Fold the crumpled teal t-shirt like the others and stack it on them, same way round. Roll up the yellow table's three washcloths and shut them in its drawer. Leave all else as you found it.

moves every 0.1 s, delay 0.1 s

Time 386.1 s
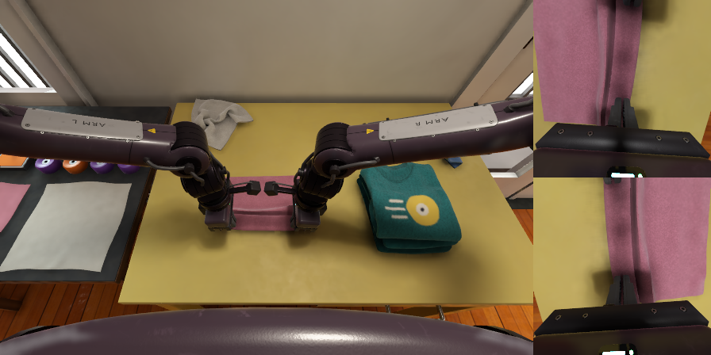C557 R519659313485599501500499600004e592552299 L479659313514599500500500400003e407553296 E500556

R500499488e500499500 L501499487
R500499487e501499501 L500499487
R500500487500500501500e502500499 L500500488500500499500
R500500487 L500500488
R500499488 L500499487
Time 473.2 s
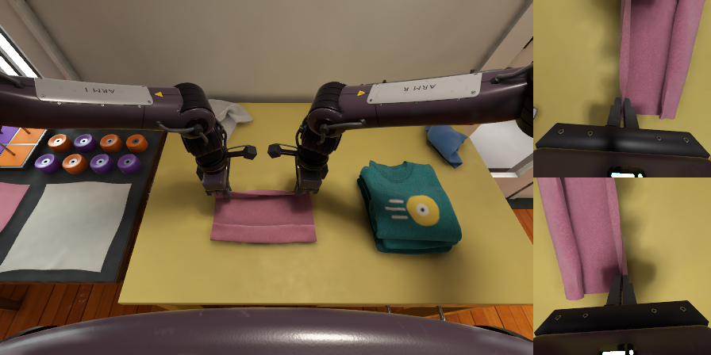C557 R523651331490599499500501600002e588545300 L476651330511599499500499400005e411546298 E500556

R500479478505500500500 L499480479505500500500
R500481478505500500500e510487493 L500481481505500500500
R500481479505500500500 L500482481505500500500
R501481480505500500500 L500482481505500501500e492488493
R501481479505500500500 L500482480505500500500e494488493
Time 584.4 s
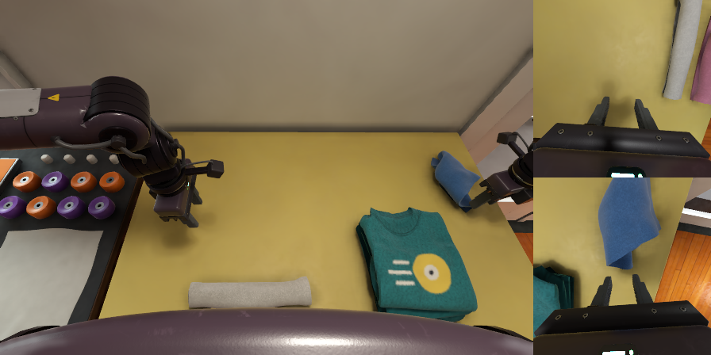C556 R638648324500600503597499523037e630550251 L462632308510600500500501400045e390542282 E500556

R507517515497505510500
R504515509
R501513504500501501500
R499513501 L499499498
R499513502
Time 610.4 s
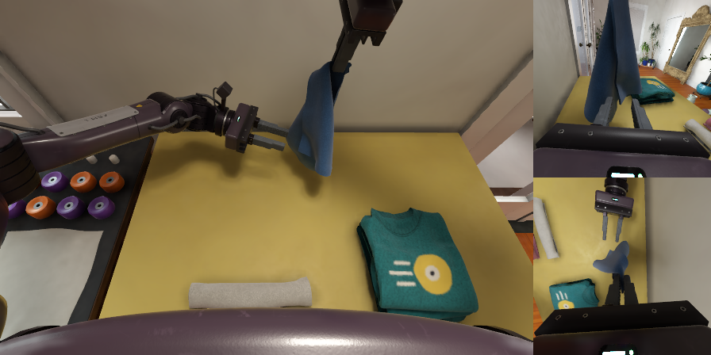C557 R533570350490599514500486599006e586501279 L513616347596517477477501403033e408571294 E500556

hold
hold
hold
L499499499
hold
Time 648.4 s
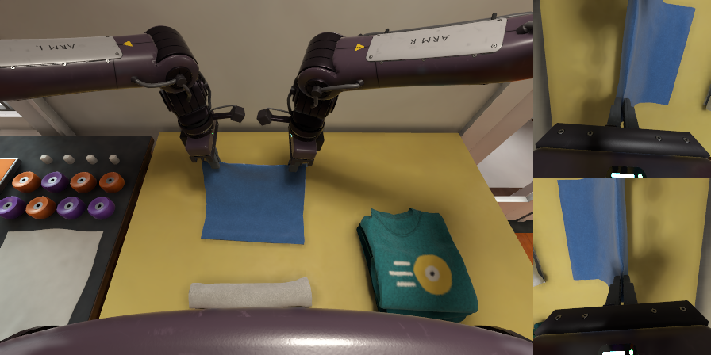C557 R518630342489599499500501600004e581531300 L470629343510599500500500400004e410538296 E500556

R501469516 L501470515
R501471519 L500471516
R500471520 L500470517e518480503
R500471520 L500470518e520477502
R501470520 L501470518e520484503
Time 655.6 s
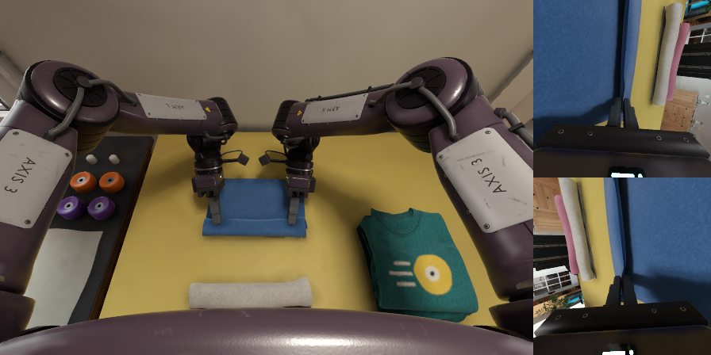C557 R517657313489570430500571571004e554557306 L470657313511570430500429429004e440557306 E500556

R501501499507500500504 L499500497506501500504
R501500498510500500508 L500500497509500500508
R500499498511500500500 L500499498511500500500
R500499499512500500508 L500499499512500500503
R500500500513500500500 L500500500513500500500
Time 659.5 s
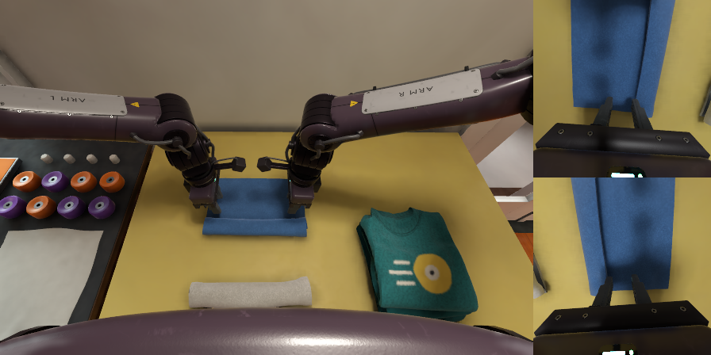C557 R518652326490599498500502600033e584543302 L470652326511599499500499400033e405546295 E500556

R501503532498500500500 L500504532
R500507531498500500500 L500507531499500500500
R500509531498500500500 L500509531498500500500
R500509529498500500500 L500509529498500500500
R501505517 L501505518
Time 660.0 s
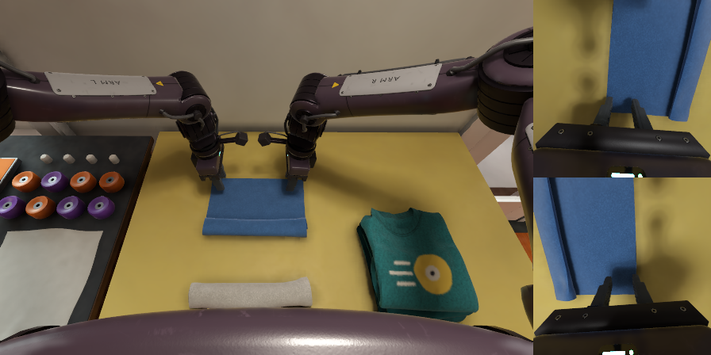C557 R517656345489599493500507600036e572547305 L470656346511599493500493400033e419549301 E500556

R501501504
L500498498
hold
hold
hold
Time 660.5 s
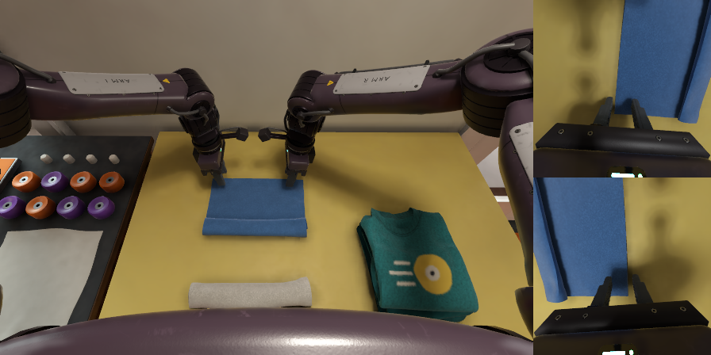C557 R518656347489599493500507600036e571548306 L470656347511599494500494400033e420550302 E500556

R500500500 L500500500
R501500500 L500500499
R501500499
hold
hold
R500508499 L500508500e508503503
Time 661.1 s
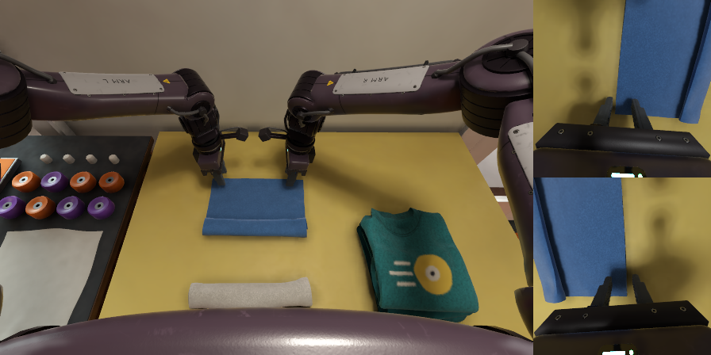C557 R518656347489599493500507600036e571548305 L470656347511599494500494400033e420550302 E500556

R499515498 L500515500499501501500
R499511498 L500511499
L500503499500500500500
hold
hold
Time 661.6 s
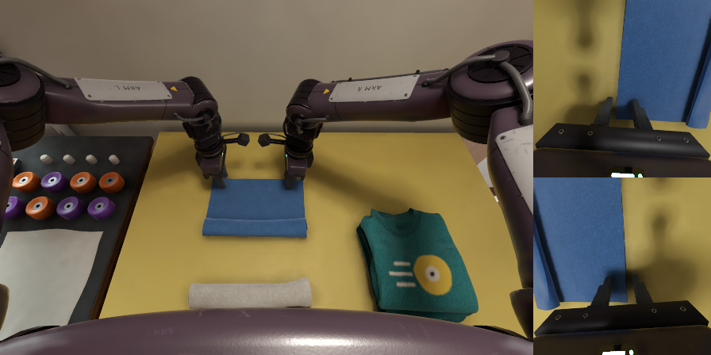C557 R517661347489599493500507600036e570551306 L470661347510599493500492400033e422552302 E500556

hold
hold
L501499499
hold
hold
hold
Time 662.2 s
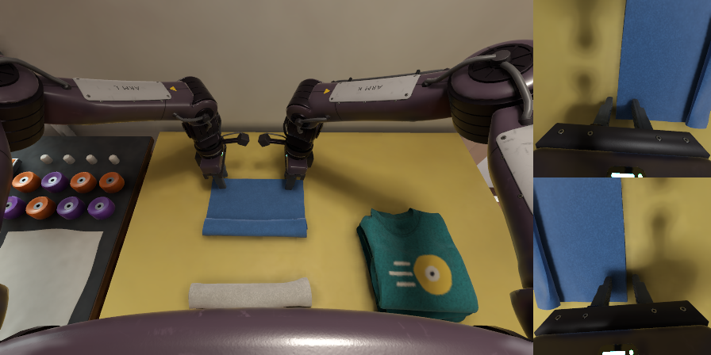C557 R517661347489599493500507600036e570551306 L470661347510599493500493400033e422552303 E500556

hold
R501501498 L500500499
R501502498 L500502498
R500502499 L500502498
R500502498501500500493 L500502498501500500496
R500502497 L500502497
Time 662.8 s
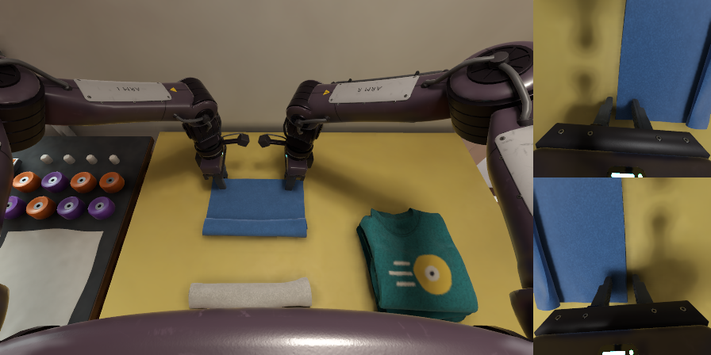C557 R517662347489599493500507600036e570551306 L470662347510599493500493400033e422552303 E500556

R500501496500500500487 L500502495500500500490
R500501495 L500502495
R501501495500500500482 L500502494500500500485
R501501496 L500501496
R500501497500500500491 L500501496500500500491
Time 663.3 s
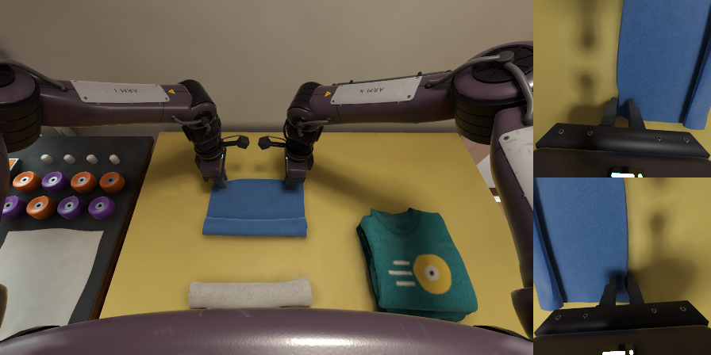C557 R517662346489599494500506600018e571551306 L470662346510599494500494400018e421552303 E500556

R500502496500500500491 L500502496499500500491
R501502496500500500495 L500502496500500500495
R501502495500500500495 L500501496
L500501496
hold
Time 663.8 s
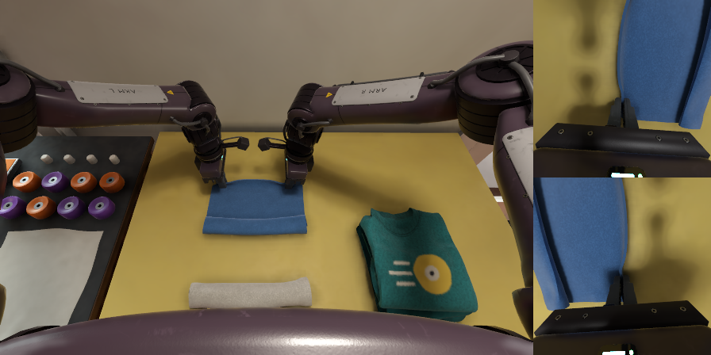C557 R517661344489599494500506600004e572551306 L470661344510599493500493400004e420552302 E500556

hold
R501503497499500500490 L500502498500500500490
hold
hold
R501501497 L499500498
R501499497 L499499498499500500500
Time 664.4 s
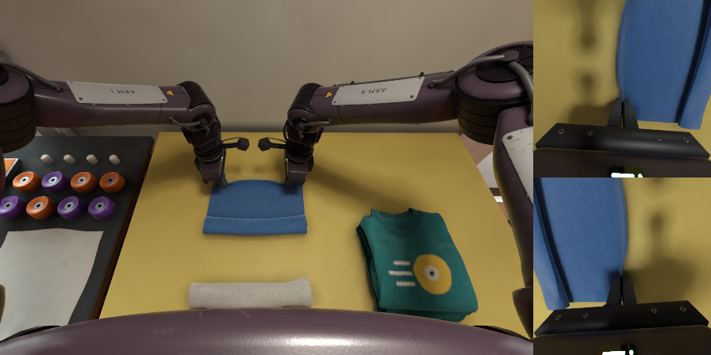C557 R517662344489599493500507600003e572551306 L470661344510599494500494400003e420552302 E500556

R501498497 L499498498
R501496496 L500495497
R501490493501500499500 L500489493501499500500
R501484488502500499500 L500484488502500500500
R500481483504499500500 L500481482503500500500
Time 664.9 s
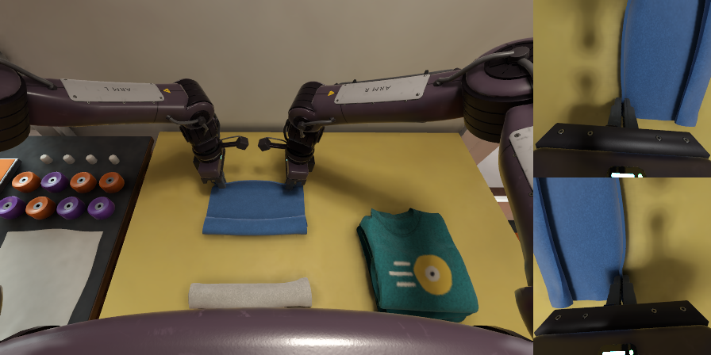C557 R517658341490599494500506600003e575548304 L470658342511599494500494400003e416549300 E500556

R500480480504500500500 L500480479504500500500
R501479479504500500500 L500479478504500500500
R501480479504500500500 L500479479504500500500
R500481481505500500500 L500481480505500500500
R500481481505500500500e510487494 L500482481505500500500
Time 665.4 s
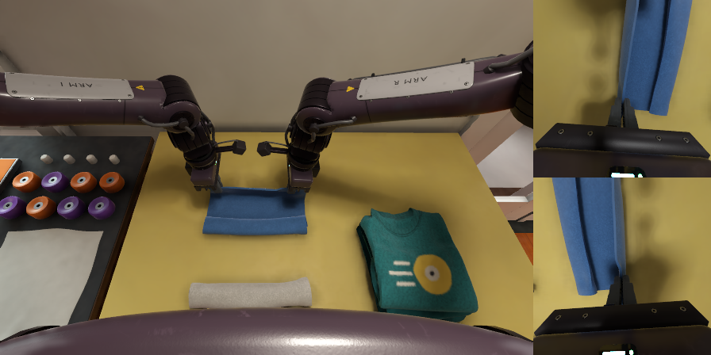C557 R518649332490599501500499600003e583542302 L470648333511599501500501400003e407544296 E500556

R500481481505500500500e509487494 L501482481505500500500e490489491
R500482481505500500500e508489494 L501482481505500500500
R500482481505500500500e509490494 L500482481505500500500
R500482481506500500500e508489494 L500482480506500500500
R500486477509500500500 L500485477509500500500
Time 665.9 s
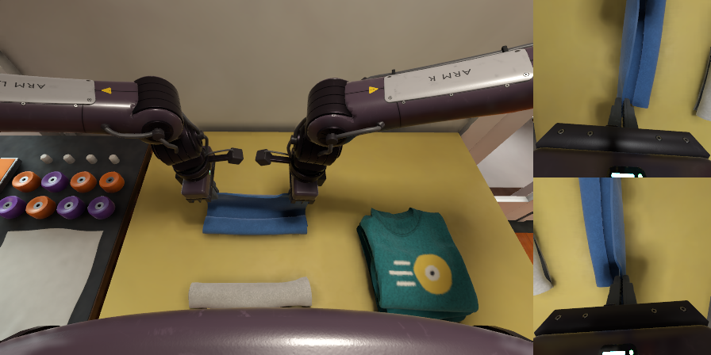C557 R517637321490599512500488599003e589534298 L470637322511599512500512401003e399537288 E500556

R500490473512500500500 L500490473511500500500
R500496474511500500500 L500496474511500500500
R500500478509500500500 L500501478509500501500
R500502488505500500500 L501502488505500500500
R501501496 L501501496502500500500
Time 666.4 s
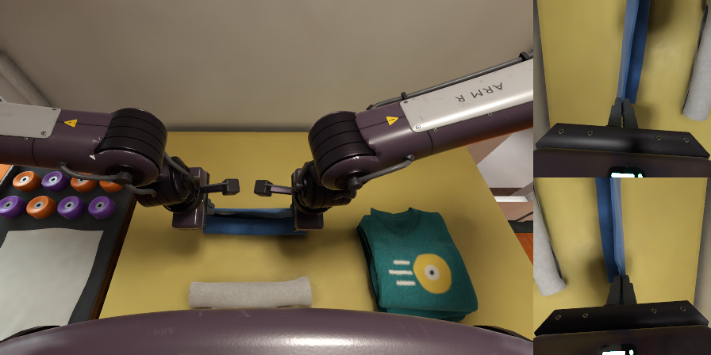C556 R518634310490595529500471596003e589532298 L470634310511595529500529404003e395538286 E500556

R501500499
hold
hold
hold
hold
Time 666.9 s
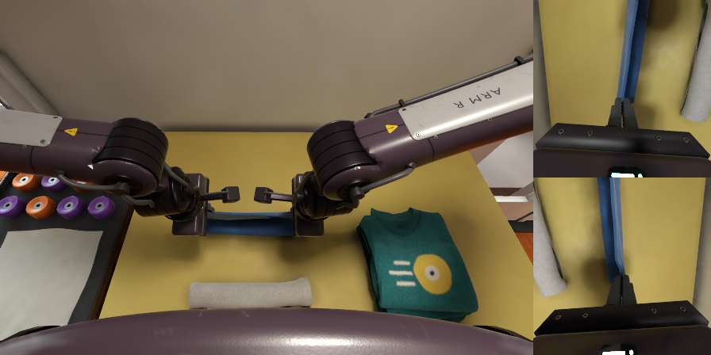C557 R518634309490595530500469595003e589533298 L470634309511595530500530405003e395538286 E500556

hold
hold
R500509491504499500500 L501508491504500500500
R500517483506499500500e484509509 L501516483507500500500
R500518482506500500500 L501518482506500500500
R500515486505500500500 L501515486504500500500
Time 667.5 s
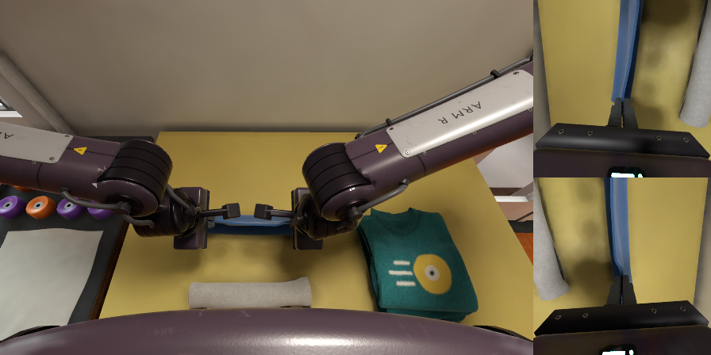C557 R518640304489593536499463593003e583536301 L470640304510592537500537407003e397542288 E500556

R500515488504500500500 L500515487503500500500
R501515488503500500500 L500515488503500500500e498521501
R501514489502500500500 L500514489503500500500e497522499
R500514489502500500500 L500514490
R500515490 L501515490502500500500e498519498
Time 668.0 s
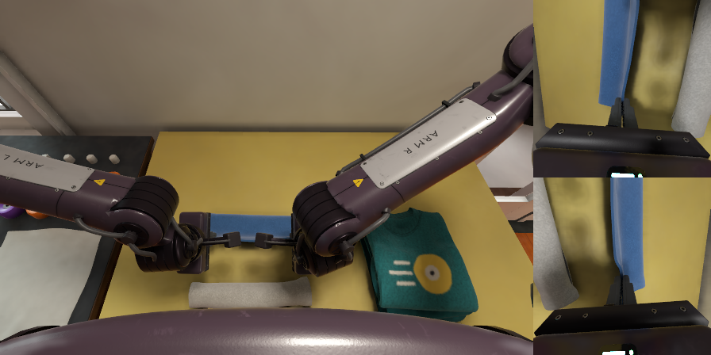C557 R518648299489591541499459591003e578542304 L470647299510591541500541409003e397550289 E500556

R501515491 L501514491e494522494
R500513493501500500500 L501513493
R500512495 L501511495
R501511496 L501511496
R501510496 L501510496e494511494
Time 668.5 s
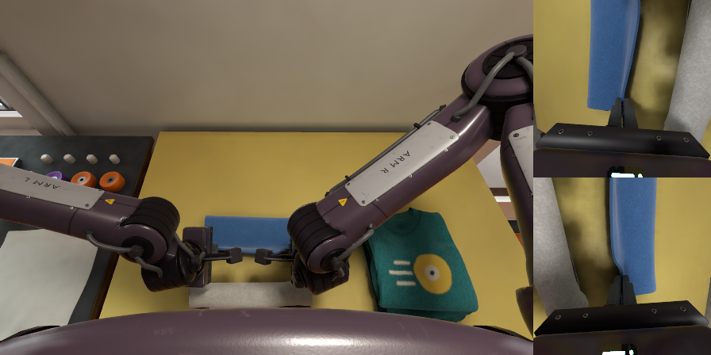C557 R518655295490590542500458591003e573549306 L470655295511590542500542409003e396559288 E500556

R501506497 L501506497e495508495
hold
hold
R500499499
R500499499500500500510 L501499499500500500510
R500499496498500500506 L501499497498500500506
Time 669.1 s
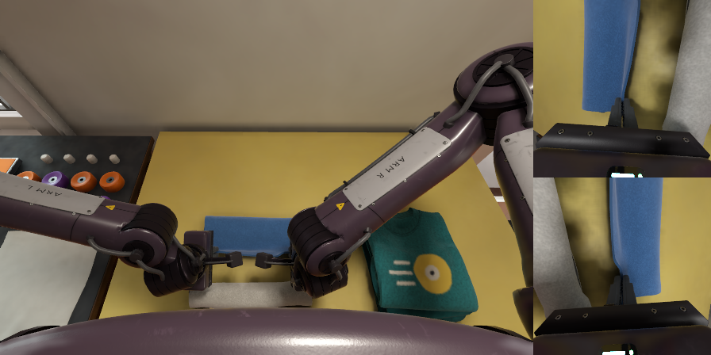C557 R518658294490590542499458591003e572552306 L470658295511590542500542409003e394561286 E500556

R500499494496501500513e502495499 L501499494496500500513
R500499493494501500500 L501499493495501500500
R500499493494500500515 L500499493494501500519
R501497494492500500500 L500497494492500501500
R501496495490500500506 L500496494490500501518
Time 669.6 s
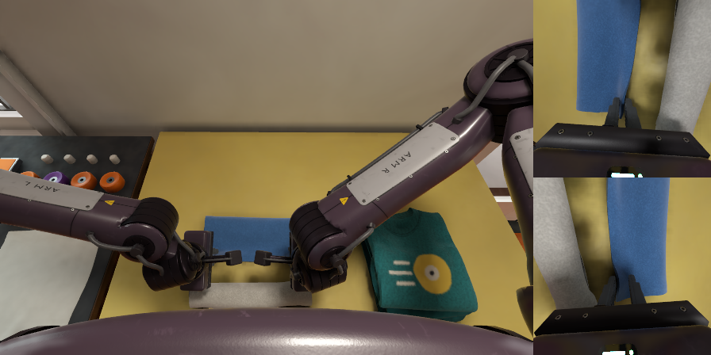C557 R517658292490594533500467594022e574550306 L470658292511594533499533406017e394561286 E500556

R500495495489500500500 L501496495489500500500
R500494494489500500506 L501494495489499500506
R500489495491500500500 L500489496492500500500
R500484497494500500506 L500484496494500500506
R501482497496500500500 L500481497495500500500
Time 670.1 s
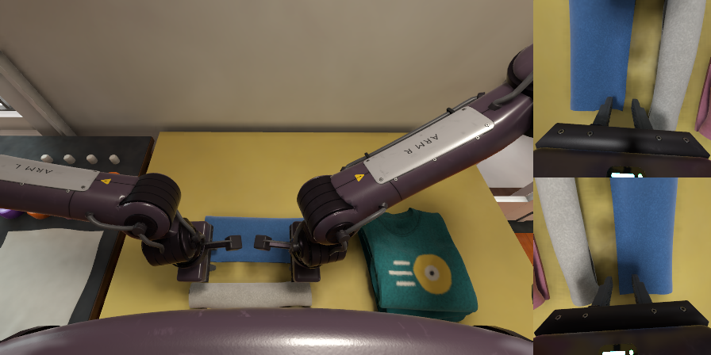C557 R517653289490598515500485599039e582546303 L470653289511598516499516401039e394557287 E500556

R501483499496500500514e508486495 L501482499496500500514
R500487511496500500500e508488495 L501488510496500500500
R500492522496500500514e510492495 L501493522496500500515
R501496527496500500500e508495496 L501495528497500501500
R501497527497500500507 L501496528497500501507
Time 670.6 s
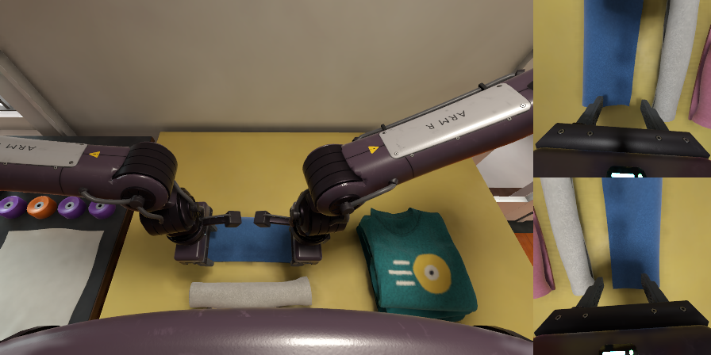C556 R517647296490599508500492600067e586540301 L470647296511599508500508400068e394552287 E500556

R500502525497500500500 L500502524496500500500
R500508523496500500506 L500508522496500500506
R500511521496500500500 L500511521496500500500
R501510520496500501500 L500510520496500500500
R501506512 L501506512
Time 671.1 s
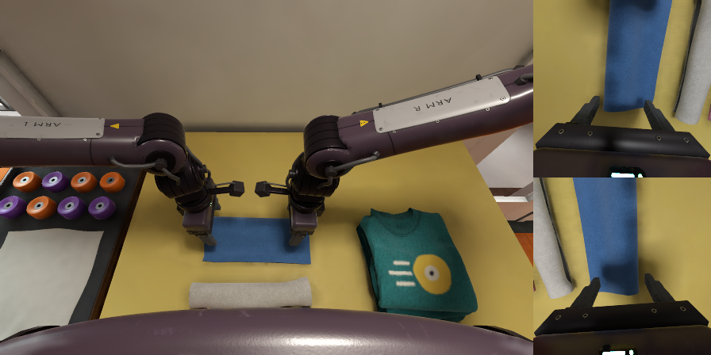C557 R517651310490599499500501600080e587542301 L470651310510599499500499400080e398553290 E500556

hold
L500499498
hold
hold
hold
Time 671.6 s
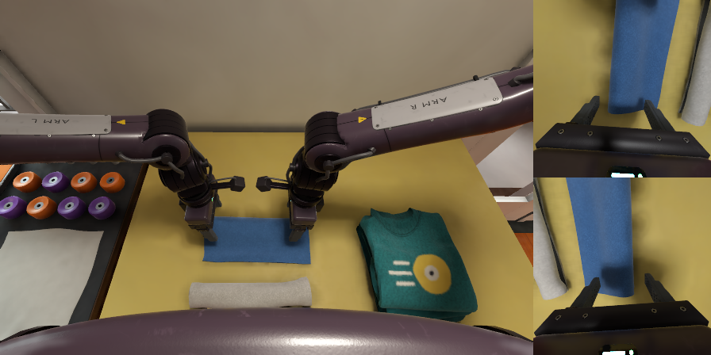C557 R517651311489599499500501600080e587542301 L470651311510599499500499400080e399553291 E500556

R500500500
R500500500
R500500499
hold
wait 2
R506482499500500499490 L496483499501500500490
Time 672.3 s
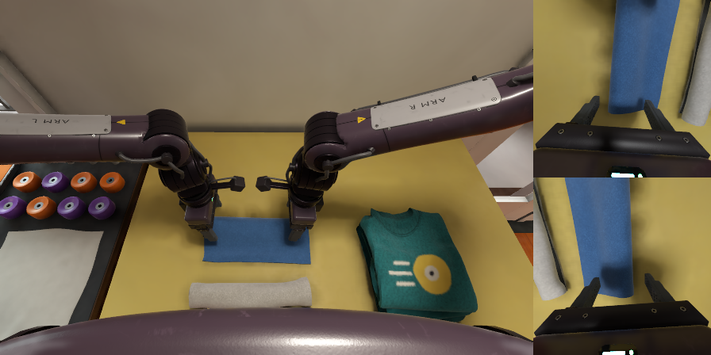C557 R517651311489599499500501600080e587542301 L470651311510599499500499400080e399553290 E500556

R511466499501500499483e512478490 L491468499501500500483e488482491
R516466498503500500500e519477485 L490467498502500500500e488482490
R521474497503500500476e523484483 L492473498503500500476e489487490
R523477499503500500500e524488482 L493477500503500500500
R523478501503500500490e524488481 L493478501503500500494
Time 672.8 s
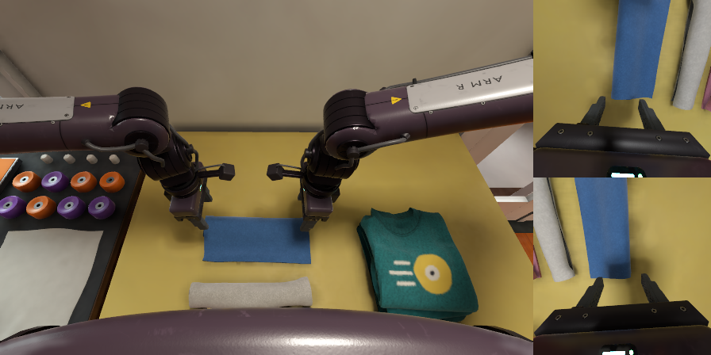C557 R525636311490599503500497600056e598532293 L466636311511599503500503400056e392545284 E500556

R523478500502500500500 L493478500503500500500
R521479499502500500500 L493479498502500500500
R513487498502500500500 L496487498
R504495499
hold
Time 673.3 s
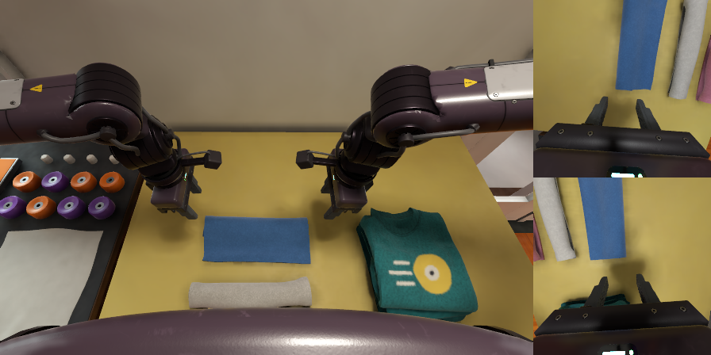C556 R535627311489599507500493600050e606529285 L462627311511599506500506400050e389542280 E500556

L500500500
L500499499501500500500
B496499500
B489496500
B481493500
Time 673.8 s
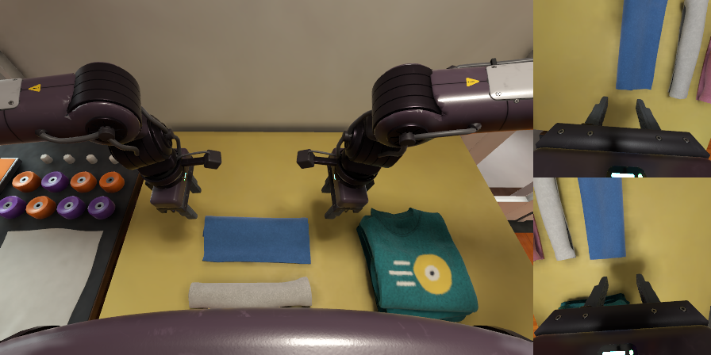C557 R535627311490599506500494600050e607529282 L463627311511599507500507400050e389542278 E500556

B474491500
B467489500
B461487501
B455485501
B449483501
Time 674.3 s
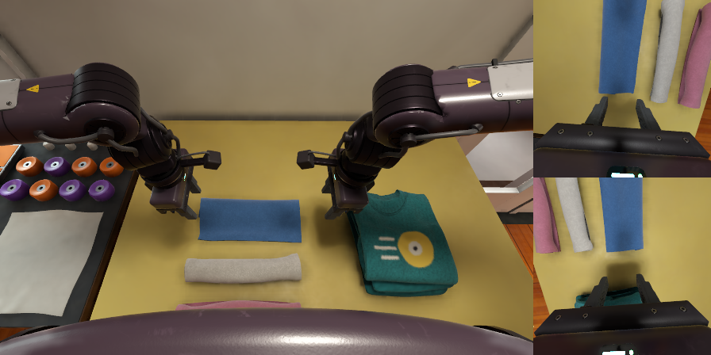C557 R535627311490599507500493600050e607529284 L463627311511599507500507400050e389542279 E500556

B445481500
B442480500
B438479501
B436478501
B434478501
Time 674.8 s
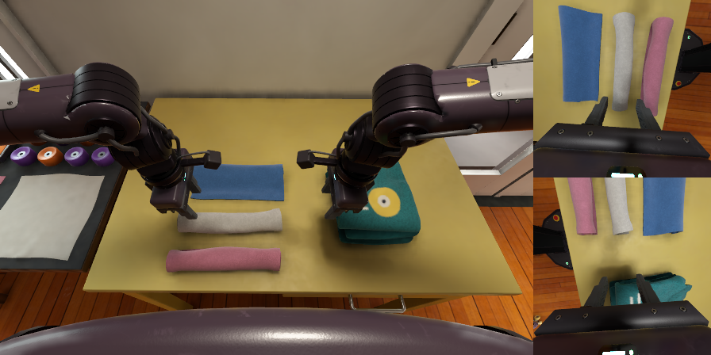C557 R535627311490599507500493600050e606529284 L462627311511599507500507400050e389542279 E500556

B434478501
B435478501
B437478500
B438479500
B441480501
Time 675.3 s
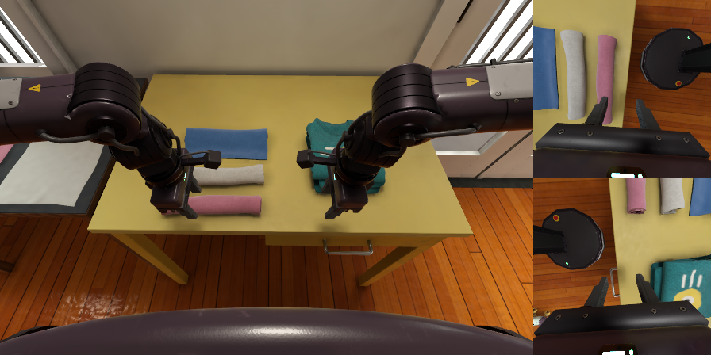C556 R535627312490599507500493600050e607529281 L462627312511599507500507400050e390542277 E500556

B445481501
B450483500
B455485500
B462487501
B468489501
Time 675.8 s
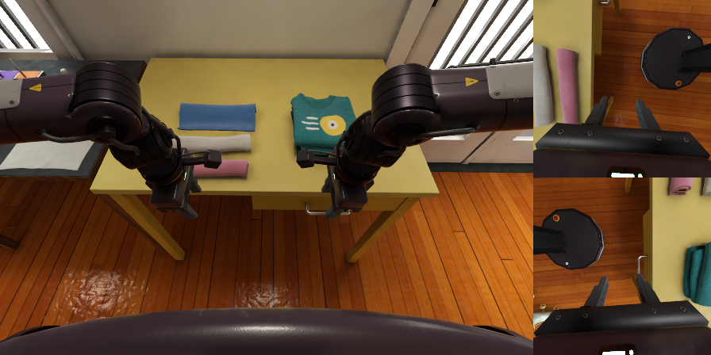C556 R535627312490599507500493600050e606529285 L462627312511599507500507400050e389542281 E500556

B475491500
B482494500
B489497500
hold
hold
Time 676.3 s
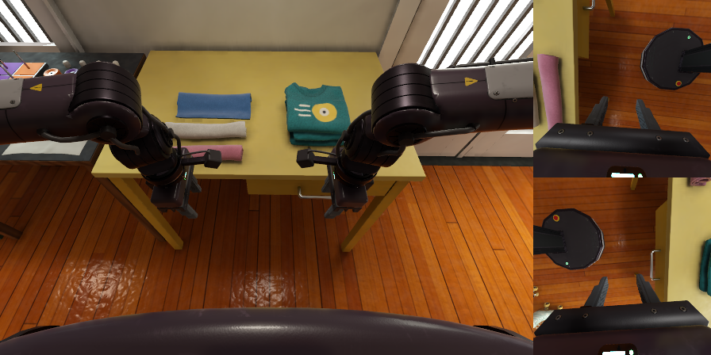C556 R535627312490599507500493600050e606529285 L462627312511599507500507400050e388542281 E500556

hold
hold
hold
R503511502506500499497
R506523507512501498500
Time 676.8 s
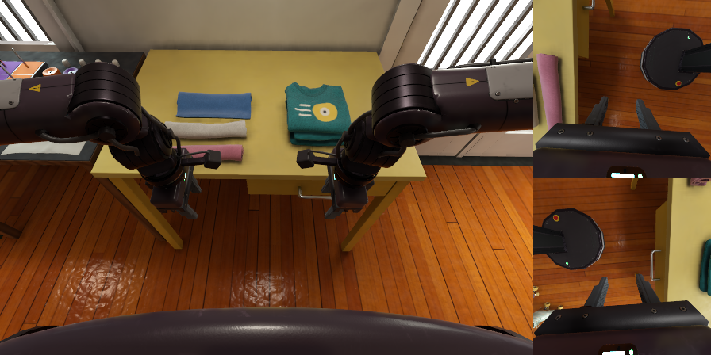C557 R535627311490599506500493600050e606529284 L462627311511599507500507400050e389542280 E500556

R506528509515501499500
R506527510515501499500
R507526509514501498500e505528504
R507526508514501498496e507534502
R507526508515501498500e508537499
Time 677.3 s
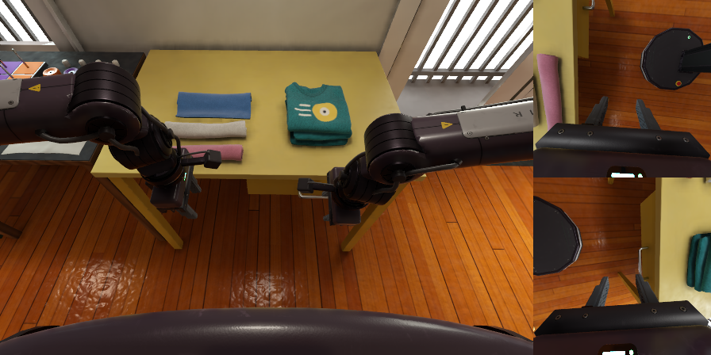C557 R538643317493594533501467594043e608542287 L462627311511599507500507400050e389542280 E500556

R506525509515500498500e508534498
R506525509515501499500e510532493
R506526510515501499497e511532489
R505528516515501499500e506529492
R505530524515501499500e493519505
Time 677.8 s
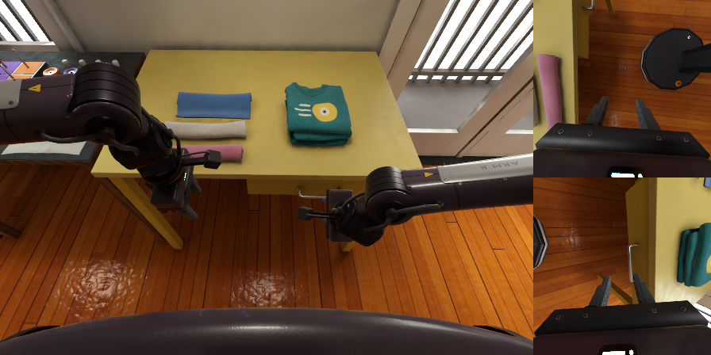C557 R541658323497582558501442582040e612560284 L462627311511599507500507400050e389542280 E500556

R505530528516501499500e480516516
R504529530516501499500e473523519
R504529529516500499500e471531516
R503527526515500499497e472535510
R501515515510500500500e481524505
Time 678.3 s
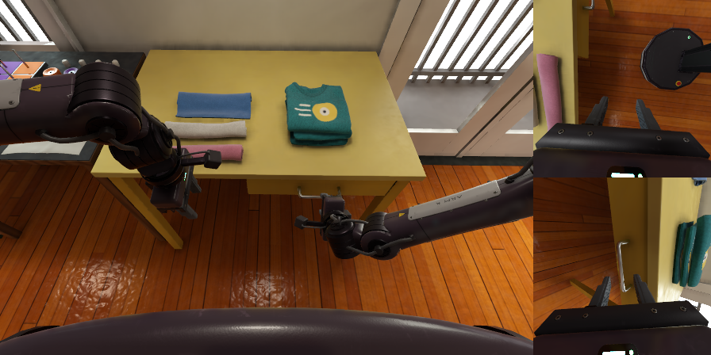C557 R544675338501562578501422562040e599574291 L463627311511599507500507400050e389542280 E500556

R500504505
hold
hold
hold
hold
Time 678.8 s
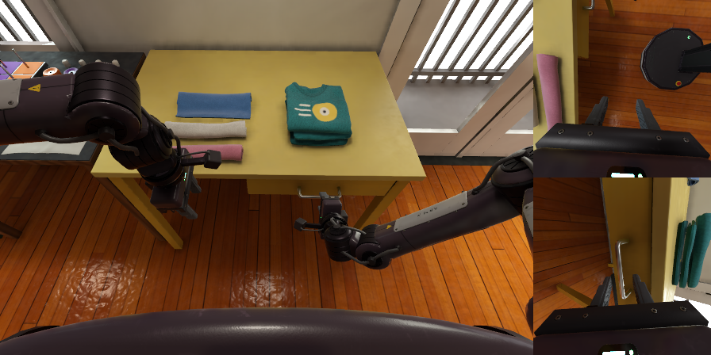C557 R544678341501557582501418557037e597576292 L462627311511599507500507400050e389542280 E500556

hold
hold
R499498499
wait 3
R500504504e502508495
R500508509500500499497e504514491
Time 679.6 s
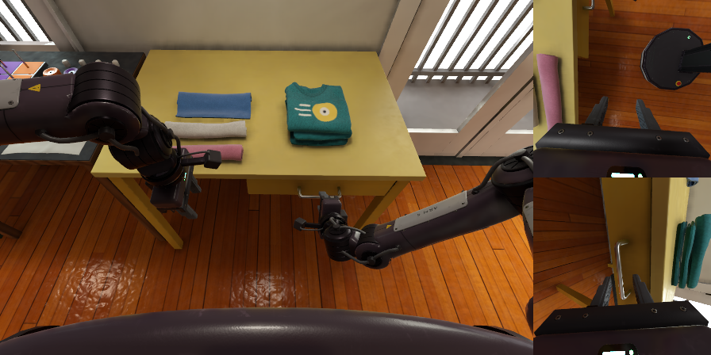C557 R544677341501557582501418557037e597576292 L462627311511599507500507400050e389542280 E500556

R501510511e504516490
R501509511e503515491
R501509511e502514491
R501508510e500513492
R500505506e500508495
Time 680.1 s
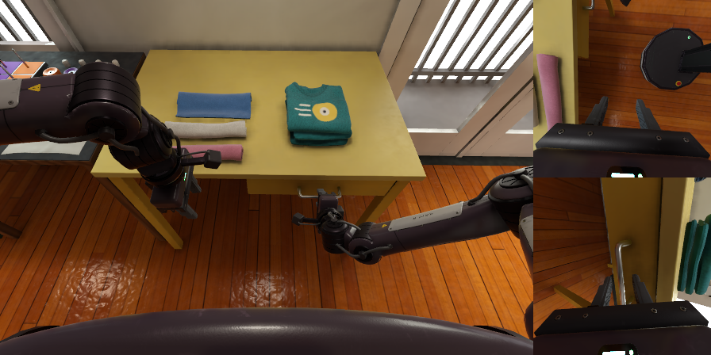C557 R544683348501557582500418557034e599584287 L462627311511599507500507400050e389542280 E500556

hold
R500499499
hold
R500499499500500500497
R500499499500500500466
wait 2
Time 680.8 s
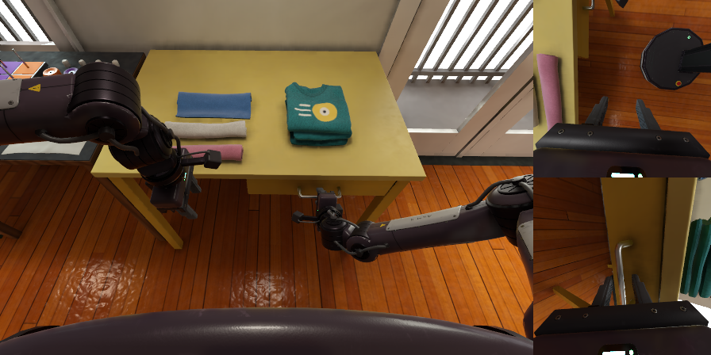C557 R544684349501557582500418558034e599586286 L462627311511599507500507400050e389542280 E500556

hold
hold
hold
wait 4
R500498498
R500498494
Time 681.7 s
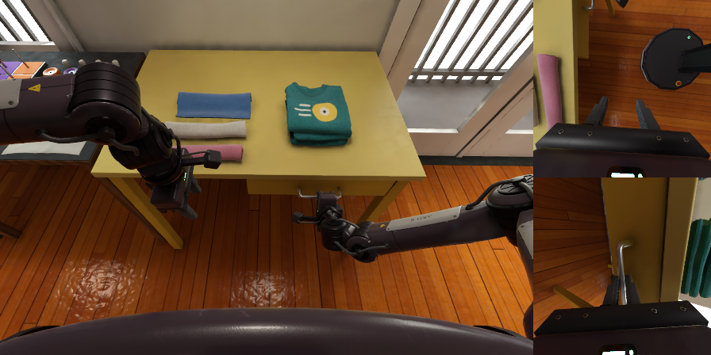C557 R544684349501558582500418558011e599586286 L462627311511599507500507400050e389542280 E500556

R500498487
R500498478
R499498472
R499498470
R499498470
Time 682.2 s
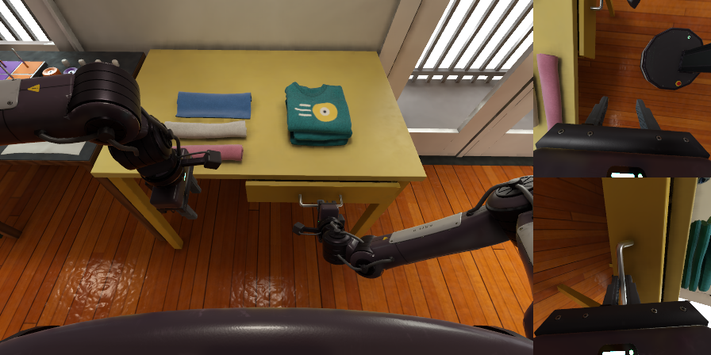C557 R544684339501557582500418557011e599586285 L462627311511599507500507400050e389542279 E500556

R500498470
R500499471
R500499471
R500499470
R500499469
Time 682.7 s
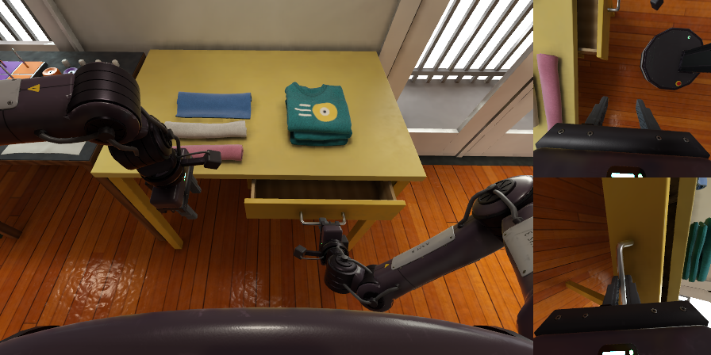C557 R544684324501557582500418557011e596588286 L462627311511599507500507400050e389542279 E500556

R500499470
R500499470
R500499471
R500499478
R500499489
